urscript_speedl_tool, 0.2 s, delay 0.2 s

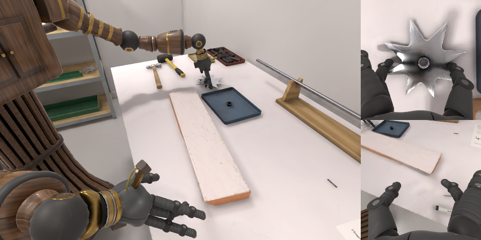R -47 430 271, 61 57 55, 68 -2 -73, 88, tips 0 -54 145, 23 103 129, 0 52 147, -23 103 129. L 141 553 1057, 27 96 4, 6 2 -100, 120, tips 0 70 145, 23 -102 129, 0 -68 147, -23 -102 129. Camera 571, -2 62 78, 100 4 0

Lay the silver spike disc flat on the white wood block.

speedl(in_tool([-0.001, 0.003, 0.001, 0.00, 0.00, 0.00]), a=5) # right
rq_move(76) # right
set_thumb([0.000, 0.000, 0.000]) # right
set_index([0.000, 0.000, 0.000]) # right
set_middle([0.000, 0.000, 0.000]) # right
set_ring([0.000, 0.000, 0.000]) # right
speedl(in_tool([0.002, 0.001, 0.001, 0.00, 0.00, 0.00]), a=5) # left
rq_move(63) # left
set_thumb([0.000, -0.016, 0.000]) # left
set_index([0.000, 0.000, 0.000]) # left
set_middle([0.000, 0.029, 0.001]) # left
set_ring([0.000, 0.000, 0.000]) # left
